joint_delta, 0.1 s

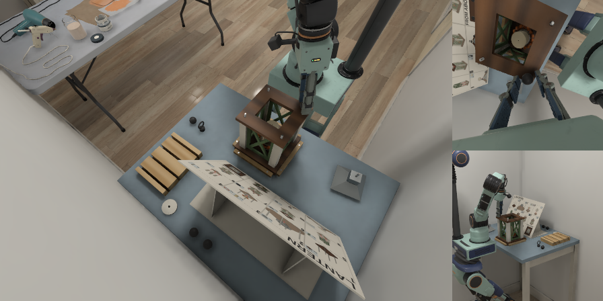R joints -82 -42 -43 134 -22 70 -76, 261 103 222, 4 21 -98, -80 -58 -15, 40. Torso joints 283. Base. Camera 692 203 698, -33 -33 -88, -63 78 -6

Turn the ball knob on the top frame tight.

R407474477488446546324500 B500500500
